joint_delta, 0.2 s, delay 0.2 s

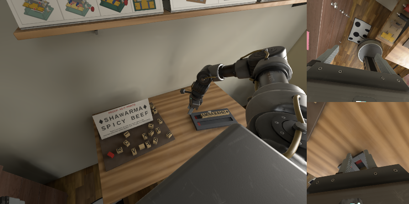R joints 82 70 -118 88 -49 1 -117, 429 -557 75, 7 7 -99, 70 -71 0, 38. L joints -59 141 26 128 -42 -5 163, 399 345 204, 0 0 -100, 0 -100 0, 110. Torso joints 849. Base. Head -35 47. Camera 115 -46 745, 56 -39 -73, -57 -82 0

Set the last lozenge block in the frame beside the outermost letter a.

R454410580521532413826500 L500500500499500501499500
